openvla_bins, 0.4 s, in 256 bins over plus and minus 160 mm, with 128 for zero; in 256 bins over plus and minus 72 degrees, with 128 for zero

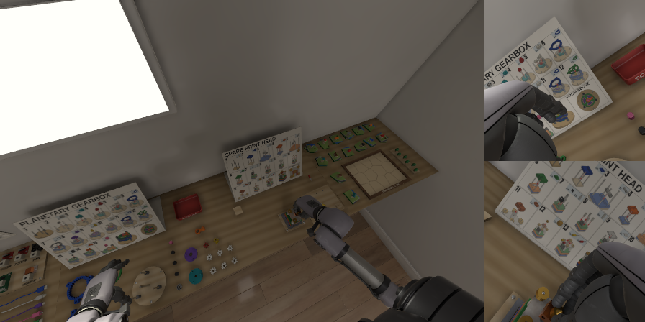R 254 229 777, 0 54 84, -42 -77 49, 6, tips 14 35 124, 21 57 126, 5 55 125, -12 43 56, -28 40 51. L -380 394 568, 0 53 85, 47 75 -47, 96, tips 15 12 123, 26 -105 124, 5 -106 125, -16 -106 122, -40 -102 103. Base. Head -28 58. Camera 910, 0 -53 -85

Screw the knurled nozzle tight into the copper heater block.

128 128 128 128 143 152 0 128 128 128 128 128 128 128 128 128 128 128 128 128 128 128 128 128 128 128 128 128 255 128 128 128 128 128 128 128 128 128 128 128 128 128 128 128 128 128 128 128 128
